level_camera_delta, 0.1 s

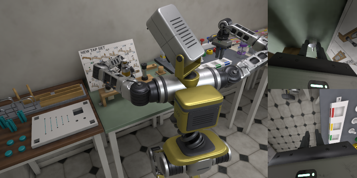R 511 554 1122, 0 100 0, -49 0 87, 20. L -47 734 1185, 49 87 5, -10 0 99, 28. Base. Camera 1535, -5 56 83, 100 8 0

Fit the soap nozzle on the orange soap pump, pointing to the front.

L498496499500501500494 B500500500
